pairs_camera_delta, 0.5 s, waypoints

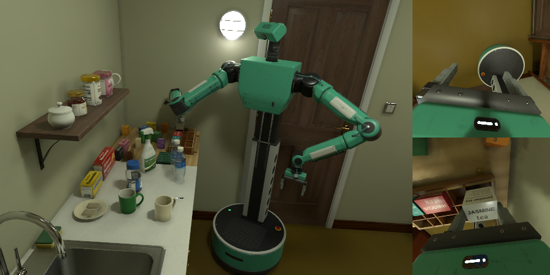R -198 -134 2183, 12 91 40, 3 -41 91, 71. L 498 305 1662, -6 91 41, -87 -24 42, 110. Base. Camera 1804, 6 -91 -41

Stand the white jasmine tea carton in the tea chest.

R: position x=-1 y=+6 z=+2 rotation rx=-0.3 ry=+0.0 rz=+0.0 grip=-8 | L: position x=+0 y=+0 z=+0 | base forward=+0 left=+0 turn_left=+0.0
